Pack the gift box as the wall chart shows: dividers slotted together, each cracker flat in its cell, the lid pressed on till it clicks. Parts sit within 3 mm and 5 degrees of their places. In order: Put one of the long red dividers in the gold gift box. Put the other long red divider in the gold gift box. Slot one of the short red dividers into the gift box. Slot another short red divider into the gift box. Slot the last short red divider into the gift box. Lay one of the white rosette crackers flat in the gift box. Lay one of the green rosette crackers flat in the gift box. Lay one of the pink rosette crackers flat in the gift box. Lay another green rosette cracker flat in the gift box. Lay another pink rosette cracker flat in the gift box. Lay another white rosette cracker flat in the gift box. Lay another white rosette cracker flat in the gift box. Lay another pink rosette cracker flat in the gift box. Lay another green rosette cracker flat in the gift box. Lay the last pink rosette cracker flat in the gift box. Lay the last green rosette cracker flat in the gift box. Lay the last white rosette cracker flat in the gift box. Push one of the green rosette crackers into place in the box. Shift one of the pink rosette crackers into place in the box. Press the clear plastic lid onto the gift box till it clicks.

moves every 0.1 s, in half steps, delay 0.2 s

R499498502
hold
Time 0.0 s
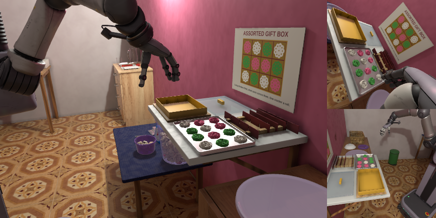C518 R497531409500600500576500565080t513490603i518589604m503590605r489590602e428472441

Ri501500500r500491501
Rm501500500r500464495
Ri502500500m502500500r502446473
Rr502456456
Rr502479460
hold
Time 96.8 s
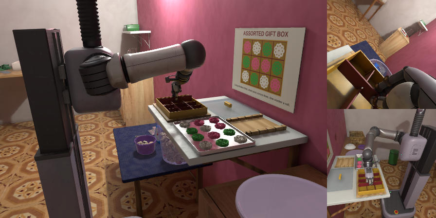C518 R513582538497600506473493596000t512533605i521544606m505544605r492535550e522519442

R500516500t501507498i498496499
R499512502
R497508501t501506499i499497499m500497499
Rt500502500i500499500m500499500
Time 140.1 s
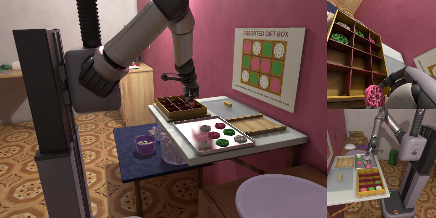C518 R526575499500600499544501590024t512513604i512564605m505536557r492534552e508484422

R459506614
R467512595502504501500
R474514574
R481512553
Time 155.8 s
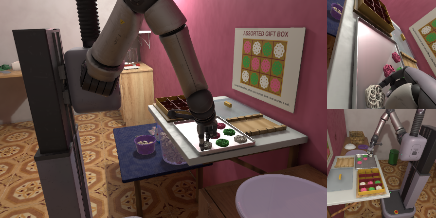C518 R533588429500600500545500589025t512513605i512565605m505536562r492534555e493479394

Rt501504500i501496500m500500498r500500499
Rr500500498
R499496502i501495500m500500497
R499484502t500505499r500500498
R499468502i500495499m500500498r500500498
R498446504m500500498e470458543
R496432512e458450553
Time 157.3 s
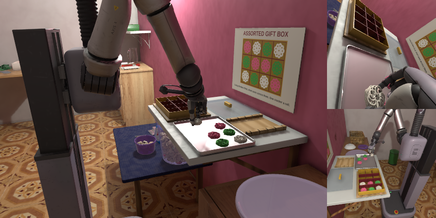C518 R525575452500600500546500589024t512514604i513564605m505536558r492535551e486471402

R463494625501502498500e594584486
R461494628e587550550
R460494634503502499500e576526591
R458498635503502499500e564514614
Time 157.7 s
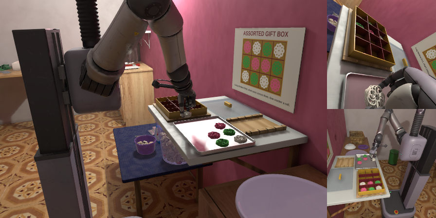C518 R519575470499600499546501589024t512514604i513564605m505536558r492535551e497484393

R458500631e543502630
R458502626503502499500e530498633
R460506616
R466512601
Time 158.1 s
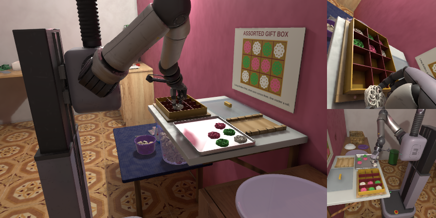C518 R513575492500600499547501588024t512514604i513564605m505536558r492535551e508487411

R474516581502500501500
R482514560
R489510537
R493504519
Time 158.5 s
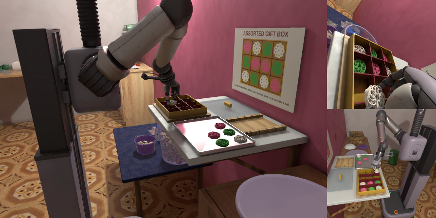C518 R507576509500600500548500588024t512514604i513564605m505536558r492535551e511488430

hold
hold
hold
R497510501
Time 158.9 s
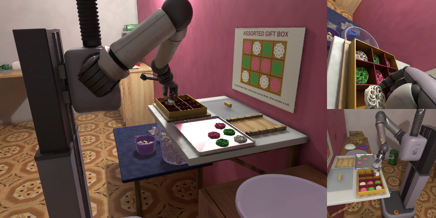C518 R506578514500600500548500588024t512514604i513564605m505536558r492535551e512489435

R497520501
R497530501
R500530500
R500526500
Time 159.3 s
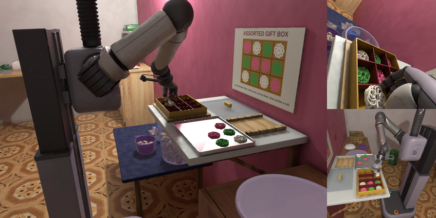C518 R505580514500600500548500588024t512514604i513564605m505536558r492535551e512490435

R500520500t500504500i500497500
Rt500501500i500499500
Rt500499500i500501500
Rt500498500i500502500
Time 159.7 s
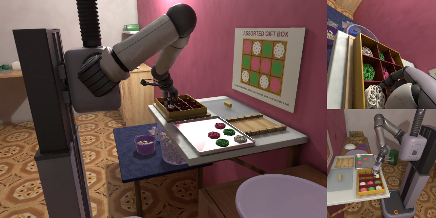C518 R505584514500600500548500588024t512513604i513565605m505536558r492535551e515494437

Ri500501500
hold
R497498501
R497492501
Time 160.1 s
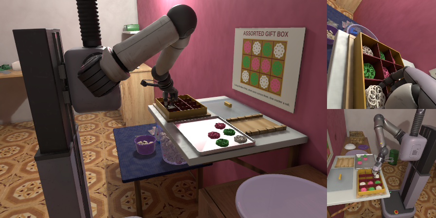C518 R506584514500600500548500588026t512512604i512566605m505536558r492535551e515495437

R497484501t500497500i500502500
R499474502
R501468498i500501500
R512464488498494499500t501500500i500501500m500500502r500500502
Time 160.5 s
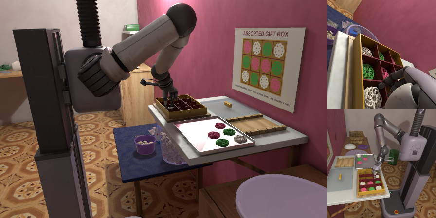C518 R505583514500600500548500588028t512511604i512567605m505536558r492535551e514494437

R526462475498490499500m500500503r500499503
R547470454500482500500m500500504r500499503
R562482437500480500500r500499503
R577494422499476502500
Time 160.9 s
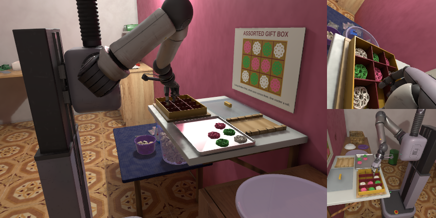C518 R508577512500600500544500590029t513510604i512568605m505536560r492534553e512489433

R581498417499474502500
R576496428500478500500e471472459
R564494442502482496500
R553496452501486498500
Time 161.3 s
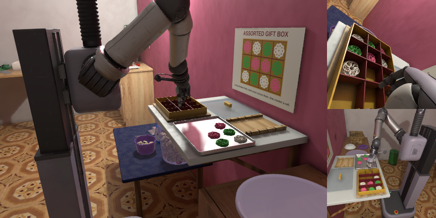C518 R522576497499600499530501595029t513510604i512568605m505536562r492533555e506482421

R552500450500484500500
R562500437500480500500
R575500425498476499500
R582504415498474499500
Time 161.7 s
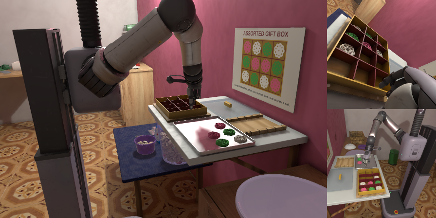C518 R530575490500600500523500597029t513510604i512568605m505536562r492533555e510490409

R582506415498474499500
R575514425500476500500
R563518440500478500500
R547522454500482500500
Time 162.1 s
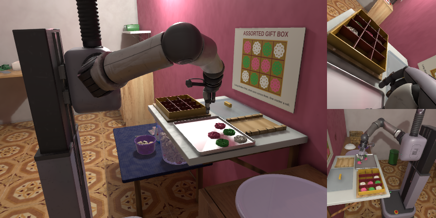C518 R545576475500600500507500600029t513510604i512568605m505536562r492533555e512510390

R535520466499486497500
R521512479
hold
R501500498500500500500
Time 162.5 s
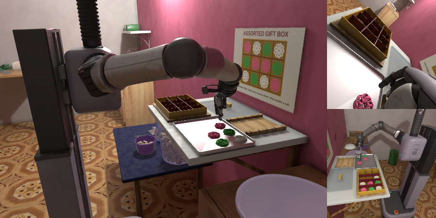C518 R552580468500600500499500600029t513510604i512568605m505536562r492533555e513515388

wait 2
R499498502
R499508502
R501524503498502499500
R499538502498504499500
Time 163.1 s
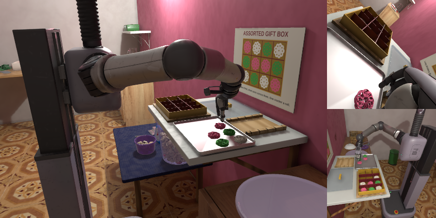C518 R553580467500600500498500600029t513510604i512568605m505536562r492533555e513516388

R499540502
R497534501500502500500
R499524502
R499514502
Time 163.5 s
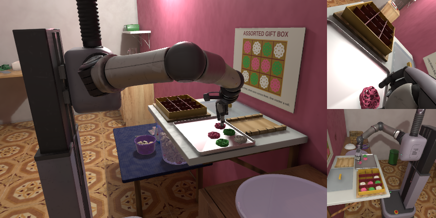C518 R553587467500600500500500600029t513510604i512568605m505536562r492533555e514517389

hold
hold
hold
Rt500505500i500495500
